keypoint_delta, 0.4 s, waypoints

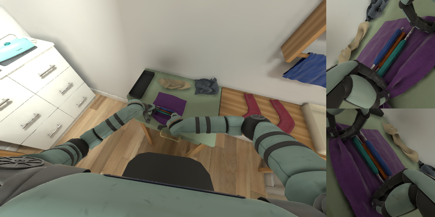R 56 630 282, -1 100 -3, 16 3 99, 0, tips 14 36 101, 18 45 103, 4 48 103. L -77 630 346, -1 100 -3, -57 -3 -82, 0, tips 14 -37 101, 18 -48 103, 3 -50 103. Base. Camera 1401, -1 85 52, 100 1 0

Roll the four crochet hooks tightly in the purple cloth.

R500501500498499483503500515t499490503i500511503m499506503 L500501500502500503496500496t500499500i499503500m500501501
